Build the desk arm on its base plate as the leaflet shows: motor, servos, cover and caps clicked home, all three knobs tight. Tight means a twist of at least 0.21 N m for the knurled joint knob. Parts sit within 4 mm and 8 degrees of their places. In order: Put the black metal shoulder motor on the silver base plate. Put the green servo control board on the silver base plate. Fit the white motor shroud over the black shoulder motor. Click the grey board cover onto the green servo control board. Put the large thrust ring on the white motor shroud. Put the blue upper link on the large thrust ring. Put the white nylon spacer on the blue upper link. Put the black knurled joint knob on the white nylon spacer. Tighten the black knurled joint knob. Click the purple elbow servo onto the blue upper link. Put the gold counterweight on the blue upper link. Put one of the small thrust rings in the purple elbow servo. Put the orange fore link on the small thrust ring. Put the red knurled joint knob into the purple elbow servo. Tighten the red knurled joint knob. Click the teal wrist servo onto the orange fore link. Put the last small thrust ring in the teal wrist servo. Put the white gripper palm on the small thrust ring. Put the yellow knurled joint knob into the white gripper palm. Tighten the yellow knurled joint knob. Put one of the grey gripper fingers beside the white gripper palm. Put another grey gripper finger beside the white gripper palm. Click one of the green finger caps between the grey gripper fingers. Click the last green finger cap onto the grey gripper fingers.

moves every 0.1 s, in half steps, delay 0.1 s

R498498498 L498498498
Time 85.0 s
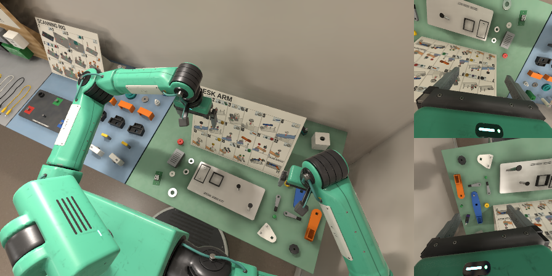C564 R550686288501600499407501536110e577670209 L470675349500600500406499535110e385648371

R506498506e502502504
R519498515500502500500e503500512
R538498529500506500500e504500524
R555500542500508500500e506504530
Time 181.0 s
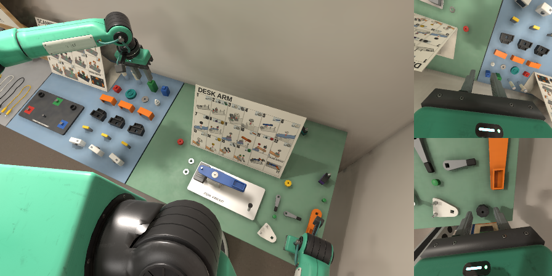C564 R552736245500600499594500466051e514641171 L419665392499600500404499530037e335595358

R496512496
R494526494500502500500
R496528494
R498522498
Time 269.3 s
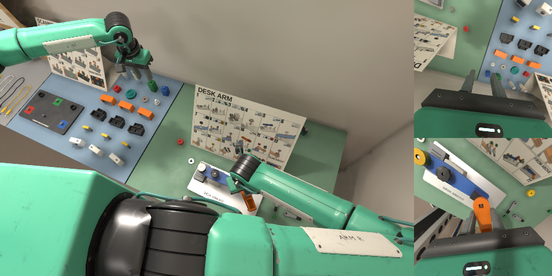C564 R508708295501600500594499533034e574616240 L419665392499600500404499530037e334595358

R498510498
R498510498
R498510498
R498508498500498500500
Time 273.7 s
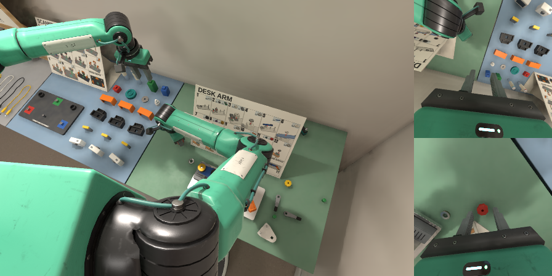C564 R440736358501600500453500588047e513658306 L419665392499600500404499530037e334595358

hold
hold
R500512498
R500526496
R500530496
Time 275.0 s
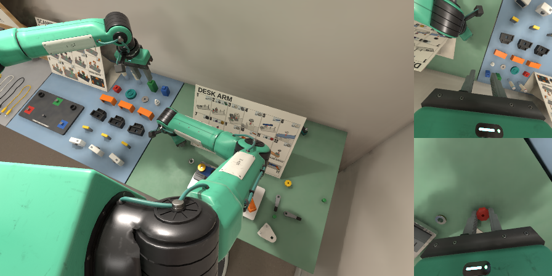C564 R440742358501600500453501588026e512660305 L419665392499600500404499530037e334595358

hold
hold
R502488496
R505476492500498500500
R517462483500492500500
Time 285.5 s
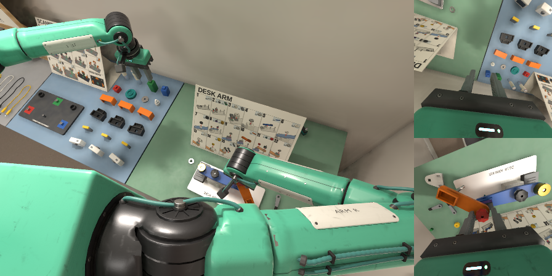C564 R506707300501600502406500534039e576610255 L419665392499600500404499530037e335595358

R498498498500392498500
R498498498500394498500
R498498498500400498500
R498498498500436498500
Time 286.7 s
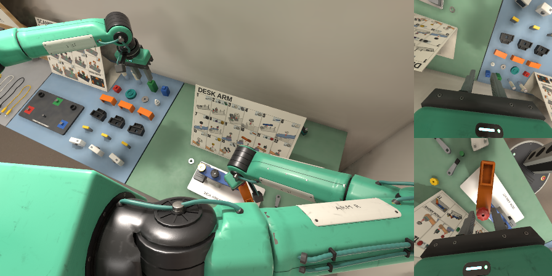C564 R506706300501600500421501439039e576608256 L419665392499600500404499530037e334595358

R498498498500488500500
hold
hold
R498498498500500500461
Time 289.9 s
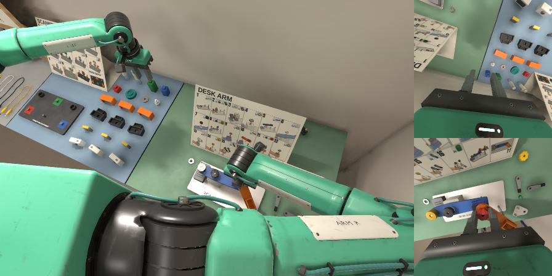C564 R506706300501600500578499437026e575615249 L419665392499600500404499530037e334595358

R498496498500612500500
R498496498500612500500
R498498498500612500500
R498496498500604500515e498508494
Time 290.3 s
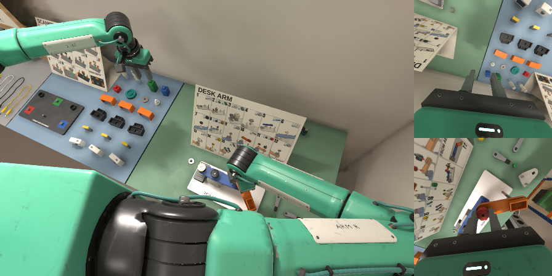C564 R506706300501600500507500400026e574617246 L419665392499600500404499530037e334595358

R498496498500566500513
R498498498
R498500498500504500500
R498498498500492500500
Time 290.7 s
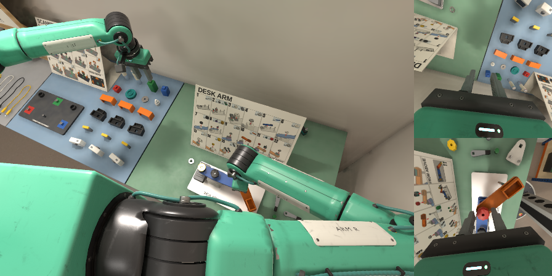C564 R506706300501600500478500402039e574618246 L419665392499600500404499530037e334595358

R498498498500456500500
R498498498500416500500
R498498498500396500500
R498498498500392500500
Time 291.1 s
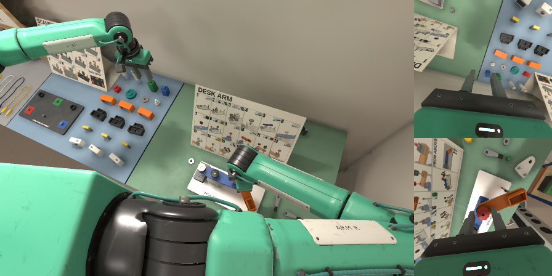C564 R506706300501600499527499404039e574617247 L419665392499600500404499530037e334595358

R498498498502392500500e503490512
R498498498502390500500
R498498498500392500500
R498498498500392500500
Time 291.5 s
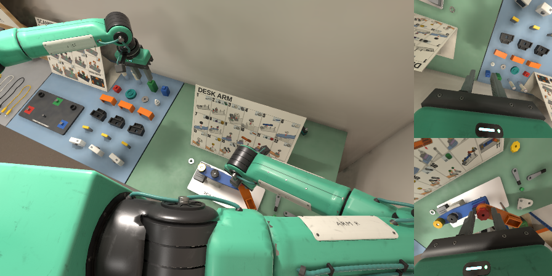C564 R506706300501600500587499451039e575615249 L419665392499600500404499530037e334595358

R498498498500392500500
R498498498500392500500
R498498498500392500500e501492514
R498498498500392500500
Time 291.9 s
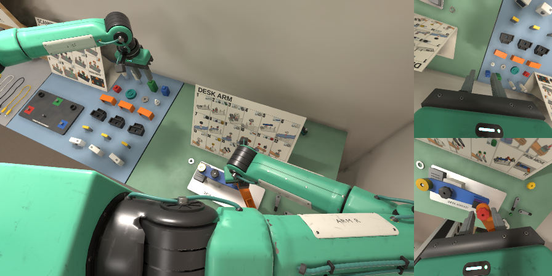C564 R506706300501600500596499527039e575613250 L419665392499600500404499530037e334595358

R498498498500390500500
R498498498500392500500
R498498498500392500500
R498498498500394500500
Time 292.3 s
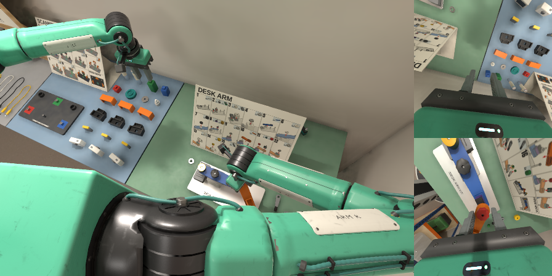C564 R506706300501600500548499588039e575612252 L419665392499600500404499530037e334595358

R498498498500392500500
R498498498500390500500
R498498498500392500500
R498498498500392500500e501492514
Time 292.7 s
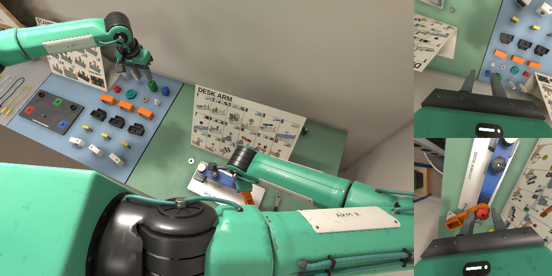C564 R506706300501600500473500596039e576611253 L419665392499600500404499530037e334595358

R498498498500392500500
R498498498500392500500
R498498496500392500500
R498498498500392500500
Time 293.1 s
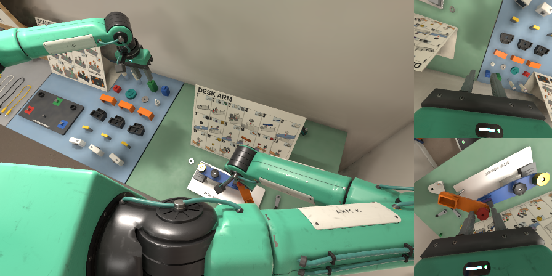C564 R506706300501600500413500548039e576609254 L419665392499600500404499530037e334595358

R498498498500392498500
R498498498500392498500
R498498498500392500500
R498498498498400500500
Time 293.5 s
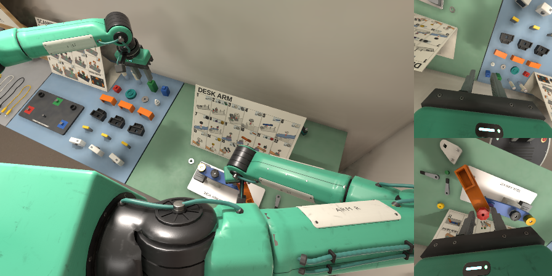C564 R506706300501600500404501472039e576608256 L419665392499600500404499530037e334595358

R498498498500436500500
R498498498500474500500
hold
hold
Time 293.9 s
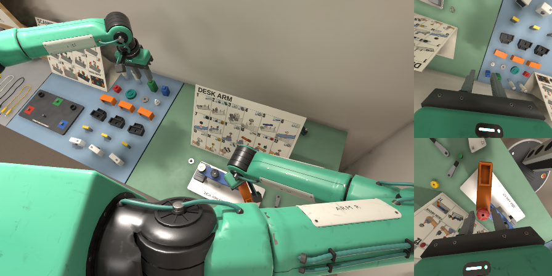C564 R507706300501600500416500446039e576608256 L419665392499600500404499530037e334595358

R496500500500488500500e499498512
R496500500500476500500
R498500500500470500500
R498500496500472498500
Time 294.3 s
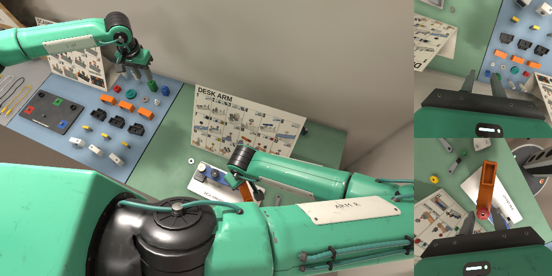C564 R506706300501600500424500435039e576608257 L419665392499600500404499530037e334595358

R498498496502482498500
hold
R498498498500500500500
R498498498500500500461
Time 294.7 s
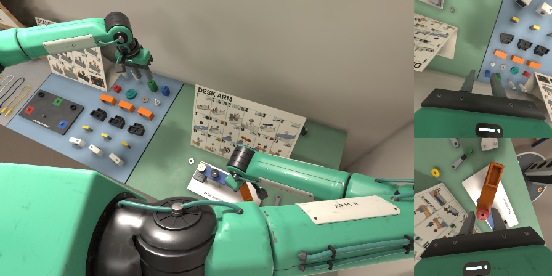C564 R506706300501600500430501429039e576608257 L419665392499600500404499530037e334595358

R498498500500500500500
hold
R498498498
R498498498500508500500
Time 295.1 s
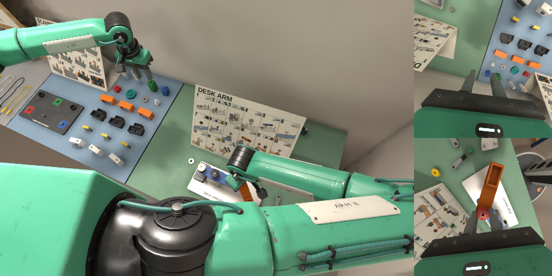C564 R506706300501600500430501429026e576608257 L419665392499600500404499530037e334595358

R498498498500546500500
R498498498500586500500
R498498498500606500500
R498498498500612500500
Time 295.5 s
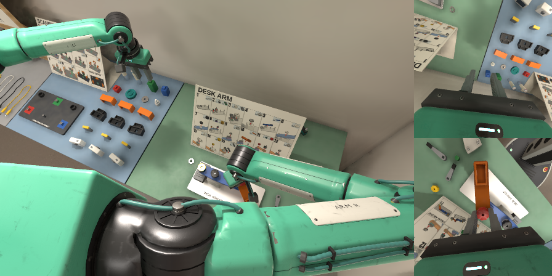C564 R506706300501600500404501472026e576609256 L419665392499600500404499530037e334595358

R498498498502612500500
R498498498502612500500
R498498498500612500500
R496498498500612500500
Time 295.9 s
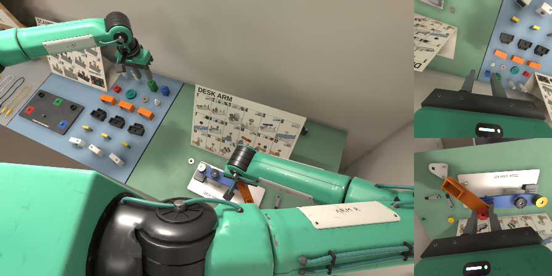C564 R506706300501600499414501551026e576610255 L419665392499600500404499530037e334595358

R496498498502612500500e498504500
R496498498502612500500
R496498498502612500500
R496498498502612500500
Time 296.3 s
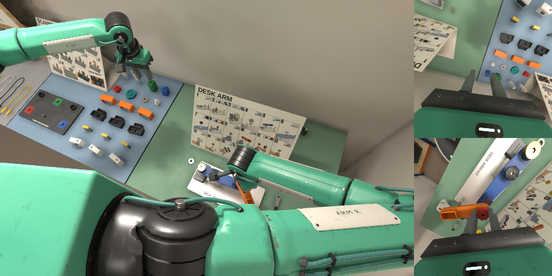C564 R507706300501600500478501598026e576611253 L419665392499600500404499530037e334595358

R496498500500612500500
R496498500500612498500
R496498500502612498500
R496498500502612498500
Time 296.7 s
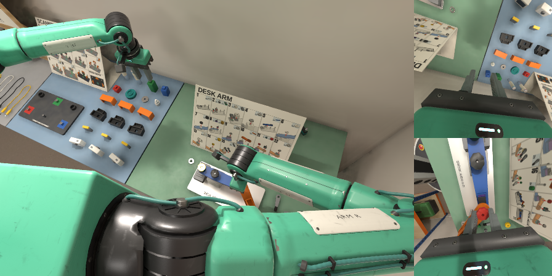C564 R506706300501600500556500583026e575612252 L419665392499600500404499530037e334595358

R496498500500612498500
R496498500500612500500e498506500
R498498500502612498500
R496498500500612498500
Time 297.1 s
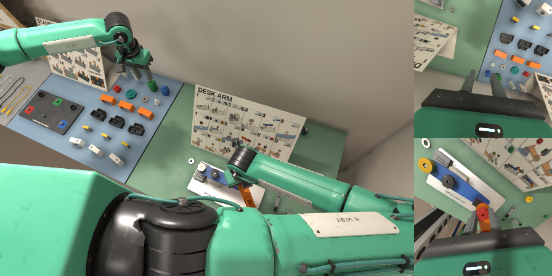C564 R506706300501600500599499517026e575614250 L419665392499600500404499530037e334595358

R498498500500612500500
R498498500502610500500
R498498500500612498500
R498498500500612498500
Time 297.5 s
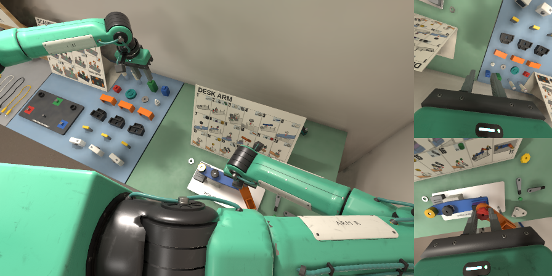C564 R506706300501600500580499440026e574615248 L419665392499600500404499530037e334595358

R498498500500612500500
R498498500500612500500e498508496
R498496498500612498500
R498496498500604500515
